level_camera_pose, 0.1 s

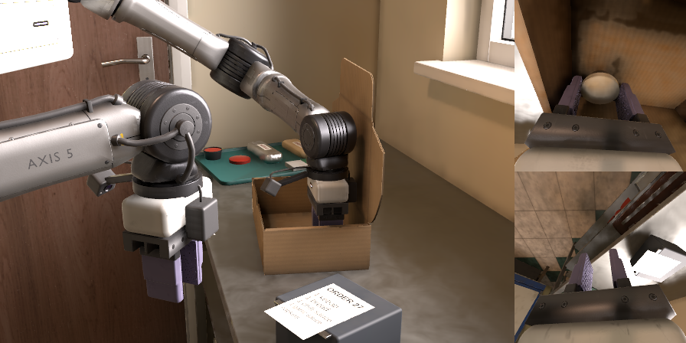R -94 303 568, 0 100 0, 40 0 92, 30. L 111 420 949, 0 100 0, -8 0 100, 56. Base. Camera 466, -1 31 95, 100 2 0
R477576392500600500540500592030 L528605487500600500492500600056 B500500500

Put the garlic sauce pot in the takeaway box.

L528607487501600500492500600046
